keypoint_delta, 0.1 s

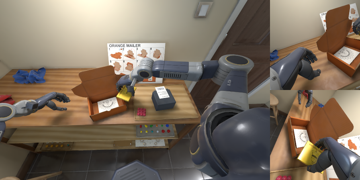R -53 484 406, 5 100 5, -91 2 41, 75, tips 14 2 125, 21 92 126, 4 92 125, -13 92 121, -28 89 109. L -386 497 326, 41 90 17, 3 17 -98, 33, tips 15 -23 124, 21 -70 125, 4 -70 126, -12 -71 122, -27 -73 109. Base. Head -21 49. Camera 1415, 0 75 66, 100 0 0

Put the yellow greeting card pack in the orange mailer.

R467502491487501522503500472t500519500i500492500m501493499r500497500l500500500 L500501500500499504500501495t500500500i500500500m500500500r500500500l501501500 B500500500
